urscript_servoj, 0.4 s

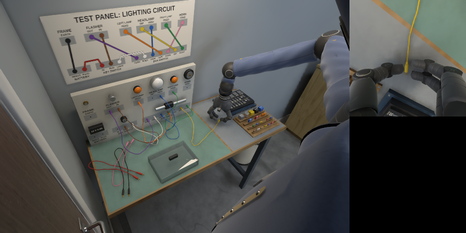R joints 92 66 -121 97 -60 -3 97, 661 -579 26, 0 0 -100, 92 38 0, 15, tips 0 -20 158, 15 18 160, -15 18 160. Torso joints 868. Base. Camera 110 247 912, 57 -47 -68, -62 -79 3
servoj([1.5979, 1.1605, -2.1131, 1.6932, -1.0542, -0.0567, 1.6932])
rq_move(230)
set_thumb([0.000, -0.020, 0.158])
set_index([0.015, 0.018, 0.160])
set_middle([-0.015, 0.018, 0.160])
set_torso([0.868])
set_base([0.000, 0.000, 0.0000])

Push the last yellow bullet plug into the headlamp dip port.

servoj([1.5961, 1.1568, -2.1124, 1.6892, -1.0538, -0.0554, 1.6931])
rq_move(229)
set_thumb([0.000, -0.020, 0.159])
set_base([0.000, 0.000, 0.0003])
